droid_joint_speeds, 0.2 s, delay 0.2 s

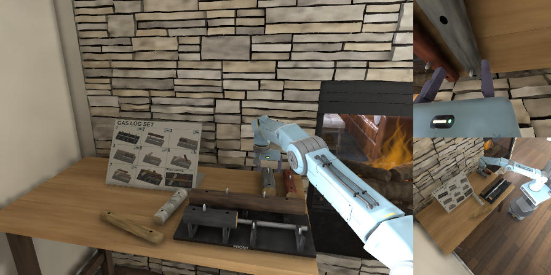R joints 40 72 -12 28 -17 90 -6, 600 -507 87, 4 -9 -99, 91 41 0, 72. Torso joints 487. Base. Camera 189 520 615, 52 -78 -33, -84 -55 -2

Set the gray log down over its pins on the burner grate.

[0.01, 0.15, 0.03, -0.01, 0.05, -0.17, 0.07, 0.00, 0.000, 0.000, 0.000, 0.00]
